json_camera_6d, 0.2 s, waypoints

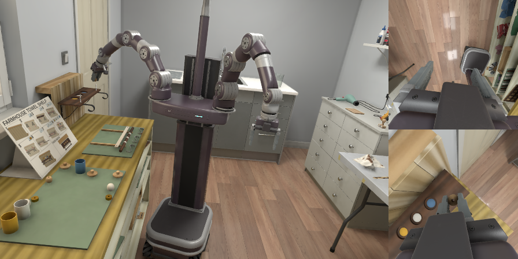R -685 -350 1912, -49 65 58, 58 -25 77, 24. L 307 67 1245, -10 93 36, -96 -18 20, 94. Base. Camera 739, 10 -93 -37
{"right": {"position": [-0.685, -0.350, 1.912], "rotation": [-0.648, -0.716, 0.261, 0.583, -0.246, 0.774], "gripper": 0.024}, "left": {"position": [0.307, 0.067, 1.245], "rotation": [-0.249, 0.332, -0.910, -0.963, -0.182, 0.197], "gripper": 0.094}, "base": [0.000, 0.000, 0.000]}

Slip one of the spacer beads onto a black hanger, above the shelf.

{"right": {"position": [-0.684, -0.348, 1.911], "rotation": [-0.649, -0.715, 0.261, 0.583, -0.246, 0.774], "gripper": 0.000}, "left": {"position": [0.307, 0.067, 1.245], "rotation": [-0.249, 0.332, -0.910, -0.963, -0.182, 0.197], "gripper": 0.094}, "base": [0.000, 0.000, 0.000]}
